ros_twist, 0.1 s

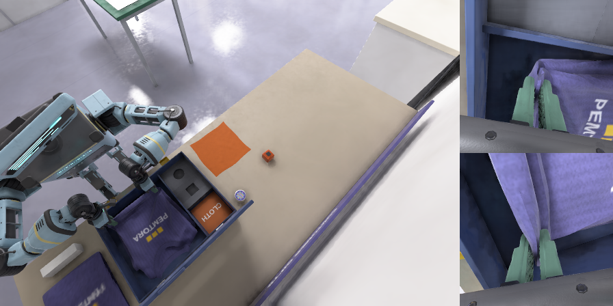R 461 -55 861, 19 -1 -98, 98 -4 19, 9. L 466 173 860, 19 -1 -98, 98 -4 19, 7. Base. Camera 988 279 1850, -36 27 -89, 69 72 -6

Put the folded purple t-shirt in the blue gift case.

right_twist: {linear: {x: -0.015, y: -0.001, z: -0.041}, angular: {x: -0.02, y: 0.22, z: 0.00}}
right_gripper: {position: 0.006}
left_twist: {linear: {x: -0.017, y: -0.001, z: -0.041}, angular: {x: -0.02, y: 0.15, z: 0.00}}
left_gripper: {position: 0.006}
cmd_vel: {linear: {x: 0.000, y: 0.000}, angular: {z: 0.00}}
